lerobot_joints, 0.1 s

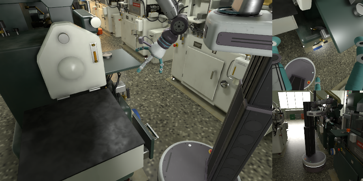R joints -5 74 143 -73 98, 374 31 960, 58 5 -81, -1 -100 -8, 119, tips 0 -87 111, 75 44 111, -75 44 111. Torso joints 841. Camera 148 678 1287, 32 -76 -57, -93 -38 -2
{"j1.pos": -5.4, "j2.pos": 73.8, "j3.pos": 143.4, "j4.pos": -73.2, "j5.pos": 97.5, "grip.pos": 100, "thumb_x.pos": 0.0, "thumb_y.pos": -87.3, "thumb_z.pos": 110.6, "index_x.pos": 75.5, "index_y.pos": 43.6, "index_z.pos": 111.4, "middle_x.pos": -75.5, "middle_y.pos": 43.6, "middle_z.pos": 111.5, "t1.pos": 841.2}

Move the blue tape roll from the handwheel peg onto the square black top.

{"j1.pos": 2.7, "j2.pos": 84.4, "j3.pos": 139.7, "j4.pos": -87.6, "j5.pos": 115.1, "grip.pos": 100, "thumb_x.pos": 0.0, "thumb_y.pos": -86.9, "thumb_z.pos": 110.7, "index_x.pos": 75.5, "index_y.pos": 44.0, "index_z.pos": 111.2, "middle_x.pos": -75.5, "middle_y.pos": 44.0, "middle_z.pos": 111.2, "t1.pos": 841.2}
